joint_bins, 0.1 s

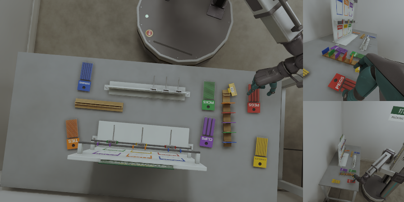R joints -62 72 104 135 84 -26, 451 422 818, 47 16 -87, 32 -95 0, 43, tips 15 5 122, 15 90 122, 6 36 86, -9 32 79, -19 32 70. Torso joints 668. Base. Camera 757 50 2066, -9 -3 -99, -34 94 0

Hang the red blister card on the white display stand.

128 130 127 128 129 127 115 128 128 128 128 128 128 128 128 128 128 128 128 128 128 128 128 128 128 128
